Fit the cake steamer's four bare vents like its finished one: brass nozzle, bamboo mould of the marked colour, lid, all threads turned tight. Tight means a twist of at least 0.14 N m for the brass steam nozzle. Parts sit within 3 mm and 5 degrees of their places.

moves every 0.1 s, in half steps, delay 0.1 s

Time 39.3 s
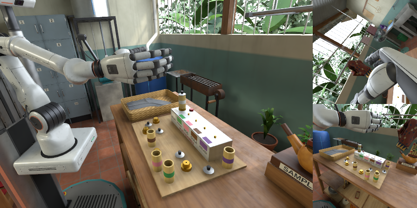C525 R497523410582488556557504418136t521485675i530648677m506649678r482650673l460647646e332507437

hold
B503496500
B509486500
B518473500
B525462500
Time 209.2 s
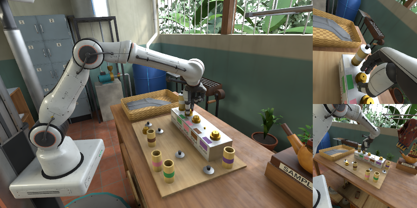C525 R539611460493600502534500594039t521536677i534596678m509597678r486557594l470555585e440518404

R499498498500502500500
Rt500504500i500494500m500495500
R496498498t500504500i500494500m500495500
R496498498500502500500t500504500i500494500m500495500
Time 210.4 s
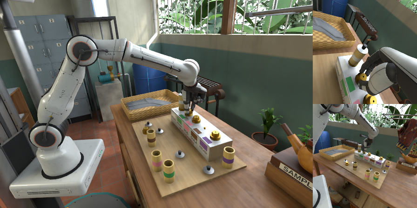C525 R539610460494600504553500585023t520543676i534586678m509588678r486557591l470555582e436515404

R496500498500560500500r500500496l501501496
R496500498499554498500t503515496r500500496
R496500498497548499500i499491497r500501496l500501497
R496500498497542499500r500501496l500501497
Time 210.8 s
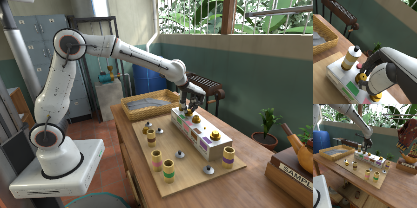C525 R539610460496600507584500555022t521543676i534587678m509587678r486557586l471557578e426510404

R496500498499540498500
R496500498499540498500m500494498r499501496l500501497
R496500498500538500500
R495500498498538501500
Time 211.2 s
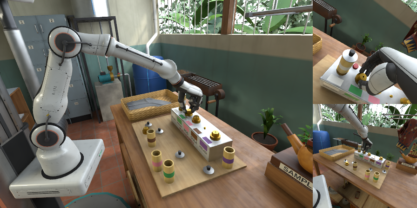C525 R539610460498600508596500527022t521543676i534586678m509587678r486558582l470558574e421508406

R495500498498538501500r500502499l500501499
R496500500498540501500
R496500500498548501500
R497500499500554500500i498490497r499502499
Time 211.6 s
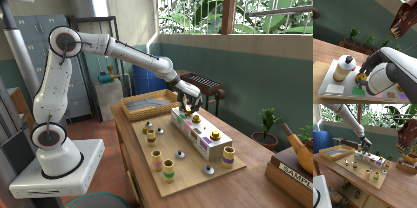C525 R539610460500600508600500497022t521543676i534587678m509587678r486560580l469559573e420508408

R497500499500562500500
R496500500498572501500
R496500500498576501500
R496500500498562501500
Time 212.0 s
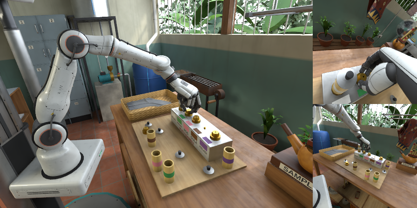C525 R539610460505600507582500443022t521543676i534586678m509587678r485561580l469559572e424512417

R496500500498542501500
hold
R497500499
R497500499501500502500
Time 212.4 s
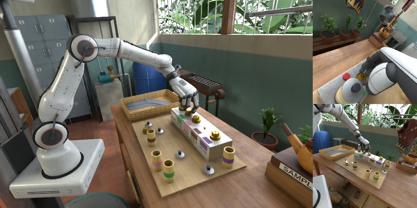C525 R539611460506600505570499429022t521543676i534586678m509587678r485561580l469559572e427515421

hold
R497500499500500500500
hold
hold
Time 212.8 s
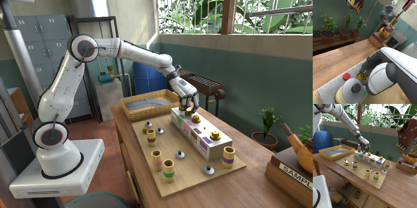C525 R539611460506600505570499429022t521543676i534586678m509587678r485561580l469559572e427515421

Rt501509498i498494498m500497499
R497500499500502500500t500502500i500499500m500499500
Rt500499500i500501500m500501500
R497500499500498500500t500499500i500501500m500502500
R497500499500482500500t500498500i500502500m500502500
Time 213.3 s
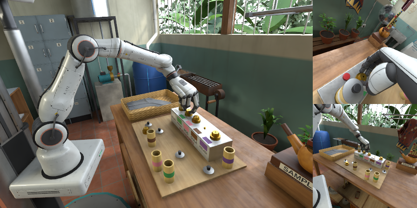C525 R539610460506600504570499428025t520542677i535588678m509588678r485561580l469559572e428515421

R498500497500464500500t500497500i500502500m500503500
R498498497503440501500t501493500i500509500m500509501r500499502l501498503
R501498497503422501500t501495500m500510501r501495505l501497504
R501498497502426499500t501498500i499506500m500510501r500497508l501497508
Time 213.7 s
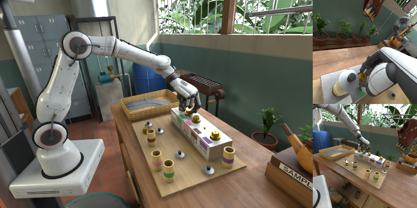C525 R539611461503600506590500457035t521537677i535594678m509592677r486560581l469558574e424511416

R498498497502438499500i499501500m500507501r500499505
R498494497503444498500m501500500r500500504l501499505
R500494496503452498500m500497500r500500503l501500505
R500494496502458499500r500500503l500500503
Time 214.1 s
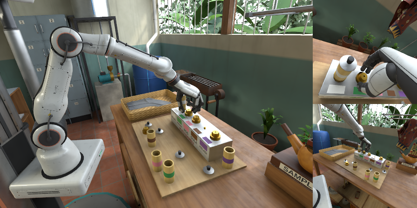C525 R539611461500600506600500502040t521536677i534597678m509599678r486557588l470555581e420508409

R501496497502462499500r500500503l500500502
R501494497502462499500r500500503l500500501
R501496497503462501500r500500503
R501496497503462501500
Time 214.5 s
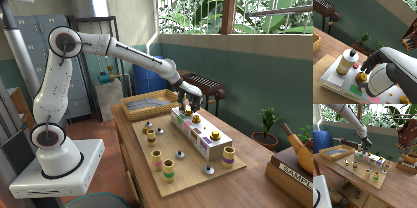C525 R539611460498600506595500531039t521536677i534597678m509597678r486557592l469555584e421508406

R501496497503460501500
R499496498503456501500
R499496498503454501500
R500496500503448501500
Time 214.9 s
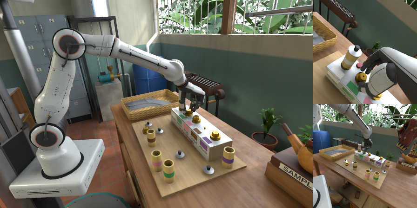C525 R539611460496600505580501560039t521536677i534597678m509597678r486557594l469556585e425509405

R500496500503442501500
R500498500503440501500
R498498501503446501500
R499496498503458501500
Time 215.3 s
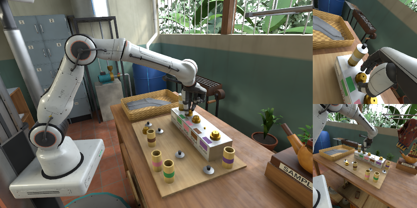C525 R540611460495600503548500588039t521536677i534597678m509597678r486557594l469556585e434515404

R497496499502476503500
hold
hold
R498498497
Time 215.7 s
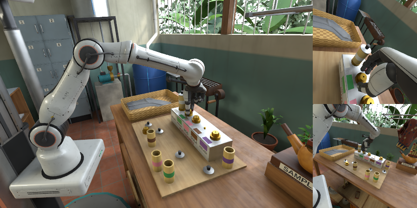C525 R539611461493600502534500594039t521536677i534597678m509597678r486557594l469556585e440519404

hold
Ri500498500
R499496498t500505500i500494500m500495500
Ri500494500
Rt500505500i500494500m500495500
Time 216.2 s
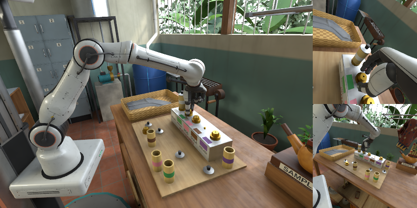C525 R539611460493600503534500594037t521537677i534595678m509596678r486557594l469556585e440519404

R499498498502502499500t500504500i500494500m500495500
Rt500504500i500494500m501500500
R498498497500502500500t500499500i500493500m500501500
Rt500504499i500497499m500497499
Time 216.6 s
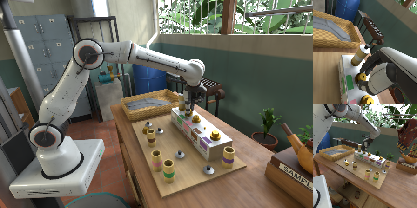C525 R540610461493600503535499594027t522541677i534588679m509592679r486557594l469556585e440518404

Rt500510497i499495497m499494498r500500496l501501497
R498498497499502498500t501513497i498494497m500493498l501501496
Rt501511497m500496499r500500496
R497496499500512500500i499493498r500500496l501501496
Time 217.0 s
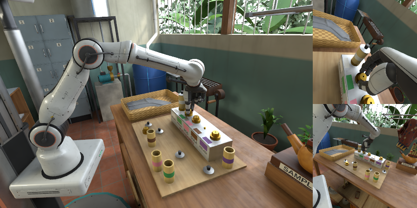C525 R540611460493600503536500593023t521543676i534588678m509588677r486557591l470556582e440518404

R499496498500528500500r500500496
R496496498500544500500r500501496l501501497
R496498498499556498500t501512497i498492498r500501496l500501497
R497498499499560498500t502514496i498491497m500496498r500501496l500501497
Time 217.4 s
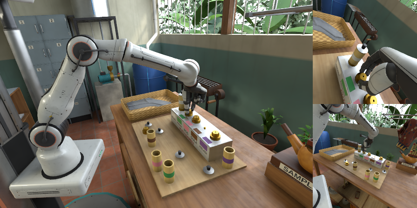C525 R539611460494600505559500581023t521543676i534587678m509588677r486558586l470558578e432513404

R497496499499556498500r499501496l500501497
R497498499499548498500t502515496i498490497m500495498r499501497l500501497
R496496498499544498500m500496499r499501497l500501497
R497496499499540498500r500502498
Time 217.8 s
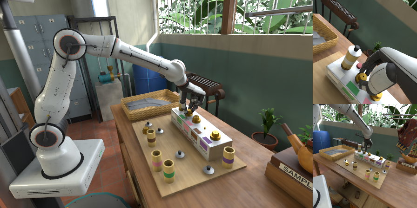C525 R539611460496600506584500554023t521543676i534587678m509588677r486559581l469559574e425509405

R497496499499538498500
R497496499497536499500
R497496499497538499500
R497496499500540500500
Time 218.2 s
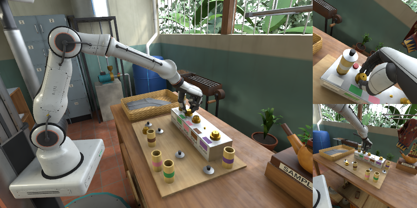C525 R539611460498600507596500528023t521543676i534587678m509588677r486560580l469560572e421508406

R497496499500540500500
R497498499498544501500
R497498499498552501500
R497496499497560499500
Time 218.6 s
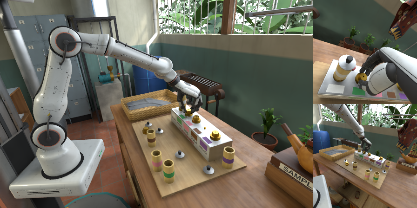C525 R539611460500600508600500497023t520543676i534587678m509588677r486560580l469560572e420508409

R497498499497572499500t504515496r499501499
R497498499498580501500
R497496499498570501500
R497496499498554501500
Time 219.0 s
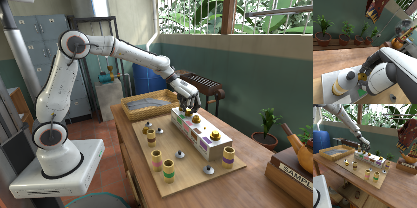C525 R539611460504600506585499447023t521543676i534587678m509588677r486561579l469560572e424512417

R497496499498530501500
R499496498499512503500
hold
R499496498500500500500
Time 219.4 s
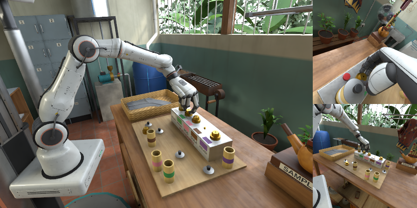C525 R539611461505600504568499426023t521543676i534587678m509588677r485561579l469560572e429516422

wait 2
Rt504513497i498492498
Rt502505499i499497499m500498500
R499496498500502500500t500499500i500501500m500501500
R499496498500500500500t500499500
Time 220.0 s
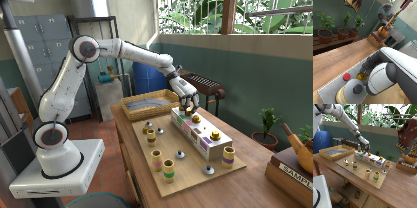C525 R539611461505600504568499427023t521543676i534587678m509588677r485561579l469560572e428516422

R497498499500482500500t500499500i500502500m500502500
R498498497500462500500t500498500i500502500m500502500
R497498495502440499500t500496500i500505500m500505500r500500501l500500501
R498498497503422501500t500493500i500508500m500506500r500499502l500499502
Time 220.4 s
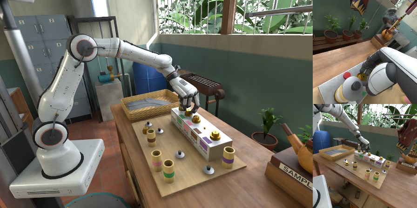C525 R539611461505600504577499437028t521541676i534589678m509590678r485561579l469560572e426514420

R497496495502426499500t501496500i500506500r500497509l501497507
R498496497502436499500t501499500r500498506l502495507
R498498497502442499500r500499504l501498507
R500498496502452499500r500498505l500500504
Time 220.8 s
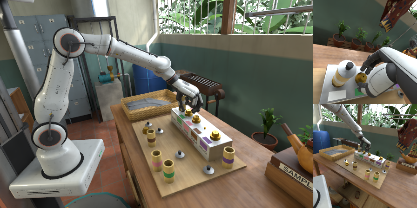C525 R539611461500600506600500491039t521536676i534596678m509596678r486558587l470555579e420508409

R500498496502458499500l500501504
R498498497503460501500r500498504
R498498497503464501500r500500503l501500502
R498498497502464499500r500501502l501499501
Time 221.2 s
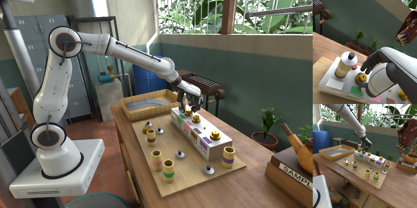C525 R539611461499600506598500520039t521536676i534596678m509596678r486556591l469556583e420508407

R498498497502462499500r500501502
R498498497503462501500r500501501
R499500498503458501500
R499500498503456501500
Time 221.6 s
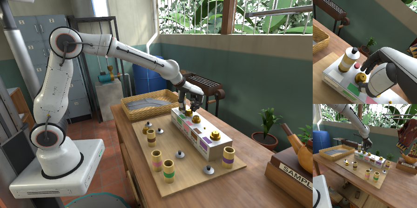C525 R539610460498600505588500547039t521536676i534596678m509596678r486557593l470555584e423508405

R499498498503452501500
R499498498501444502500
R499500498501438502500
R497500499504442502500
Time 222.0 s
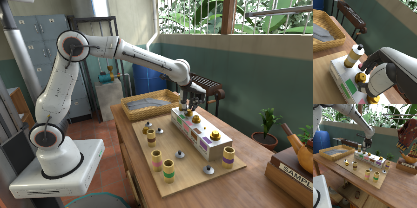C525 R540610460496600503565500576039t521536676i534596678m509596678r486557594l470555584e430512404

R497498499504452502500
R497498499501470502500
hold
hold
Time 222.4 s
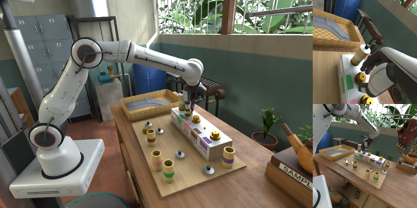C525 R540610460495600502534500594039t521536676i534596678m509596678r486557594l470555584e439518404

hold
Rt500504500i500494499m500496500
R497500499501502502500t500505500
Ri500494500m500495500
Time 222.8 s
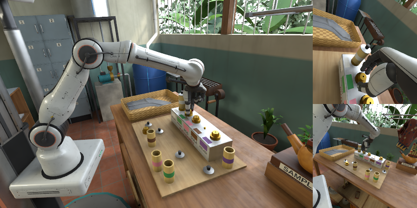C525 R540611460494600503534500594034t521538676i534593678m509594678r486557594l470555584e440518404

Rt500504500i500496500m500495500
R496498498t500504500i500496500
R496498498500502500500t500499500i500495500m500495500
Ri499500500m500495500
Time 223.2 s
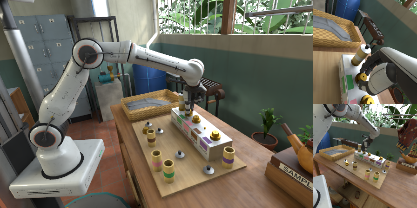C525 R539611460494600503535500594026t521542677i534588678m509590678r486557594l470555584e440518404

Rt500505499i499498499m500498499r500500499
R496500498500502500500t501512497i499496498m500496497r500501496l501501497
R498500497500504500500t501517496i499493498m499494497r500500496l501501496
R498498497500518500500t501515496r500500496
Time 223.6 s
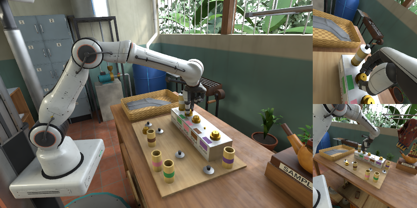C525 R539611460494600503537499593024t521543676i533587678m509589677r486557591l470556583e439518404

R498498497500536500500r500500496l501501496
R499498498500552500500t501513497r500500496
R499498498500560500500r500501496l501501497
R496498498500558500500m500494498r500501496l500501497
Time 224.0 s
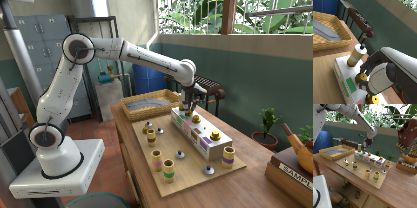C525 R539611460494600505563500578023t521543676i533587678m508588677r486557586l470557578e433514404

R496498498500552500500
R496498498499546498500r499501496l500501497
R496498498499542498500
R497498499500540500500i499493498r499501497l500501497
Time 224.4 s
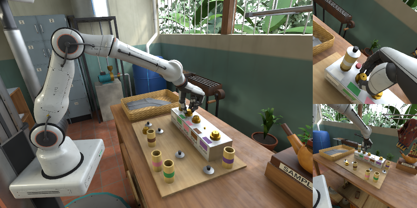C525 R539611460497600508590499545023t521544676i534587678m508588677r486558582l469559574e423508405

R499498498498538501500
R496498498498536501500r500502499
R496498498500536500500
R497498499500540500500
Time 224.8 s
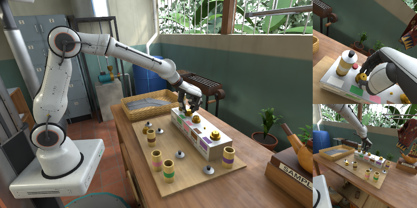C525 R539611460498600508598500521023t521544676i534587678m509588677r486559580l469559572e421508406

R497498499498542501500r500502499
R497498499498546501500
R496498498500552500500
R496498498499560498500
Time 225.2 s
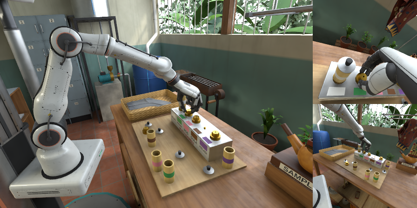C525 R539611461501600508599500488023t521544676i534587678m508588677r486561579l469559572e420508409

R497498499498572501500
R497498499498580501500
R497498499498570501500
R497498499498548501500
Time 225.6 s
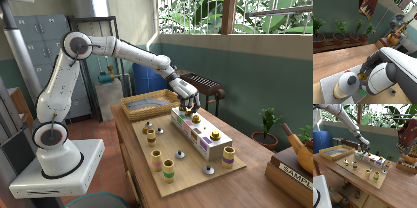C525 R539611461506600506579499438023t521544676i534587678m509588677r486561579l469559572e424512417

R496498498499526503500
hold
hold
hold
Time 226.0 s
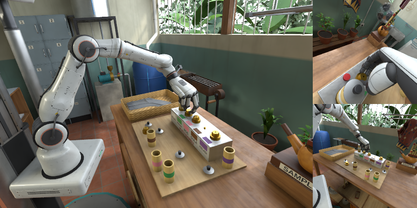C525 R539611461506600505567499426023t521544676i534587678m509588677r486561579l469559572e428516422

Rt501507498i499496499m500497499
Rt499500500i500499500m500499500
R496498498500502500500t500499500i500501500m500501500
R496498498500500500500t500499500i500502500m500502500
R496498498500482500500t500498500i500503500m500503500
R498498497500462500500t500497500i500503500m500503500
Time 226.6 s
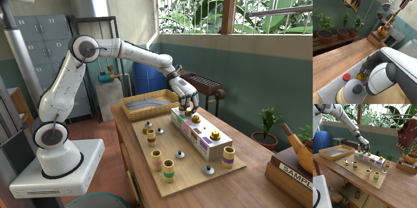C525 R539611461506600505568499427027t521542677i534589678m509590678r486561579l469559572e428516422

R500498496500438500500t500494500i500507500m500506500r500498505l501498505
R501498497503422501500t500496500l500498505
R498496497503424501500r500497510l501498508
R498496497502434499500r500499506l501499506
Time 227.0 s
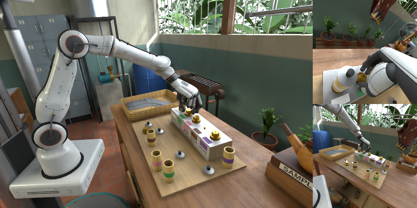C525 R539611460502600507594500467038t521537677i534596678m509596678r486559584l469557576e422510414

R499496498503442498500r499500505l500500504
R501496497503450498500t501500500r500500503l500500502
R500494496502456499500r500500503l500500502
R500496496502460499500
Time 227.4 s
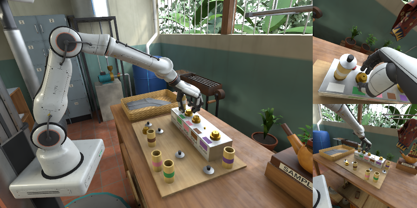C525 R539611461499600507600500508039t521536677i534597678m509596678r486558591l469557582e420508408

R501496497503462498500r500499502l501500502
R501496497503462501500l501499501
R501496497503462501500r500499501l501499501
R501496497502462499500
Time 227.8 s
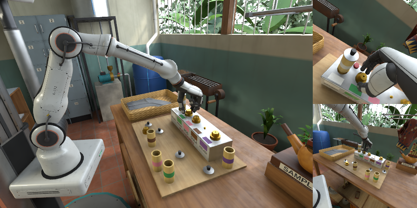C525 R539611460497600506593501537039t521536677i534597678m509596678r486557593l470556584e422508406

R499496498502460499500
R499496498503456501500
R502496499503452501500
R502498499503444501500
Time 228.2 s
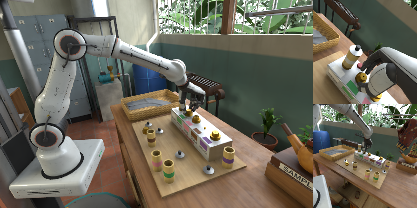C525 R539611460495600505577501564039t521536677i534597678m509596678r486557594l470555584e426510405

R500498500503436501500
R499498498503442501500
R499496498503454501500
R499496498503470501500
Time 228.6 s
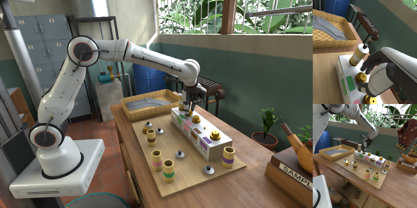C525 R539611460494600503543500590039t521536677i534597678m509596678r486557594l470555584e436516404

hold
R499498498501498502500
hold
hold
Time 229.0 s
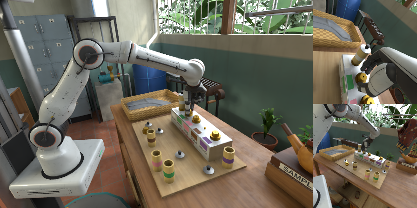C525 R539611460493600503534500594039t521536677i534597678m509596678r486557594l470555584e440519404

Rt500502500i500498500m500499500
R499498498t500505500i500495500m500495500
R499498498500502500500t500505500i500495500
Rt500505500i500494500m500495500
Rt500504500i500494500m501500500
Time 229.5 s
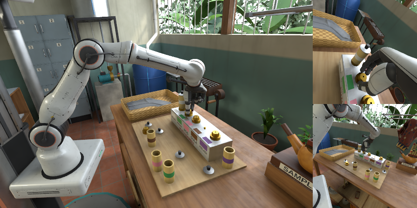C525 R540611460492600503535500594030t522541677i534592678m509593678r486557594l470555584e440519404

R498498497502502499500t500499500i500494500
Ri500494500
R498498497500502500500t500504499i499498499m500498499
Rt500509498i499496498m499496499r500500497l500501498
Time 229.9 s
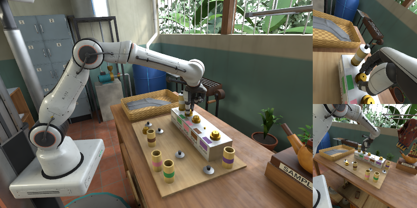C525 R540611460493600504536499593028t522540677i535587679m509593678r486557594l470555584e440518404

R499498498500504500500t501513497i498495498m499494498r500500496l501500496
R499498498500518500500t500507498i499496498m500497499r500500496l501501496
R499498498499536498500t501509498i499495498r500500496l501501496
R496496498499550498500t501510498i499494498r500500496l501501496
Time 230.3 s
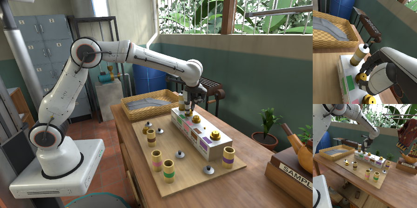C525 R539611460492600504545500589024t521543676i534587678m509589677r486557590l470556580e438517404

R496496498499560498500t501512497i499493498m500498499r500500496
R497496499499558498500t501513497m500497499r500501496l500501497
R497496499499552498500t501514496i498492498m499496499r499501496l500501497
R497496499499544498500r499501496l500501497
